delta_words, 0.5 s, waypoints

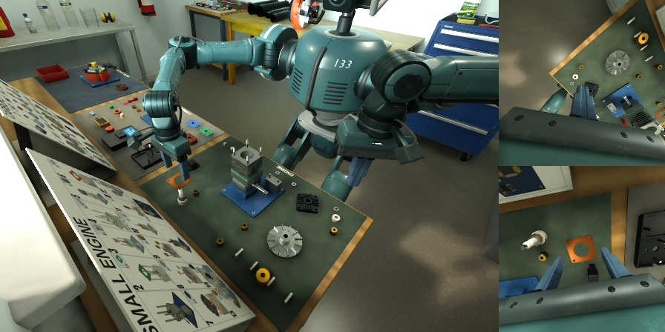R -201 483 522, 0 100 0, -77 0 64, 69. L 218 341 348, 0 100 0, -99 0 10, 0. Base. Camera 528, 1 67 75, 100 -2 0

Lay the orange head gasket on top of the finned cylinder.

R right 1 down 34 tipaway 0 open 4 L right 0 open 1
